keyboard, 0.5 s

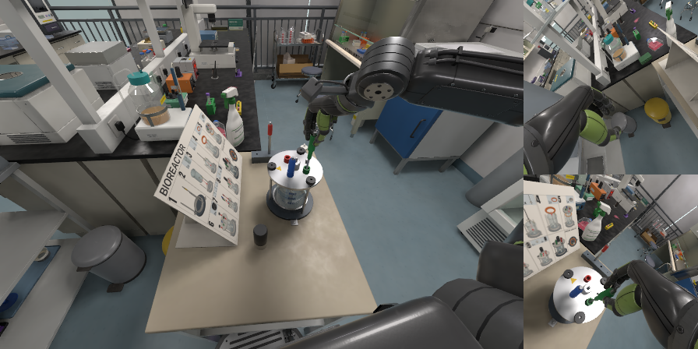R 134 285 402, -2 100 3, -25 -3 97, 11, tips 14 34 124, 24 60 125, 6 60 125, -10 43 56, -22 41 51. L -476 156 208, -1 100 0, 25 0 -97, 32, tips 15 -23 124, 21 -71 125, 4 -70 125, -12 -71 121, -27 -72 109. Base. Head -15 46. Camera 582, 0 72 69, 100 0 0

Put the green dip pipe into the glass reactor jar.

R> f55 x11 thumb 1 0 0
